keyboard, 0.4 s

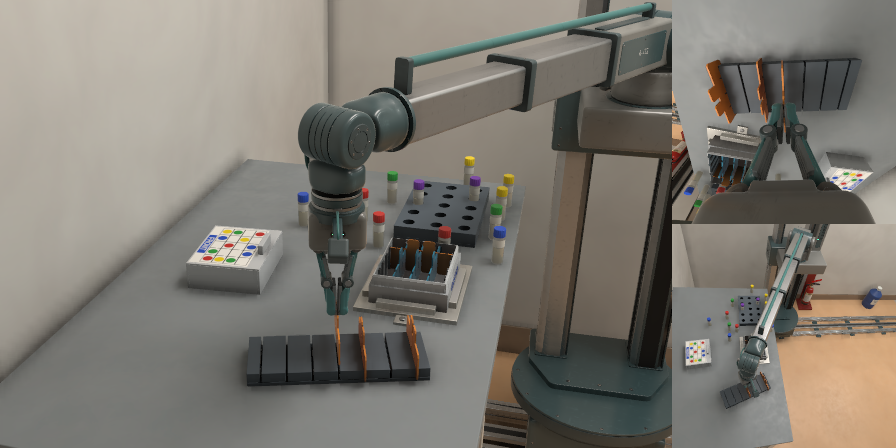R 0 536 932, 0 100 0, -100 0 -5, 1. Base. Camera 635, 0 41 91, 100 0 0

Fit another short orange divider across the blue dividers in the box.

> d33 r26 w57 q19 x1
